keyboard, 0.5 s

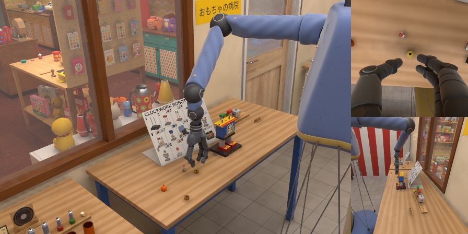R 62 923 1454, 0 100 0, 70 0 71, 34, tips 0 -29 177, 15 27 179, -15 27 178. Base. Camera 1000, -2 42 91, 100 5 0

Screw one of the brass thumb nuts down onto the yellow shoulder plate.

> a1 f7 w1 q1
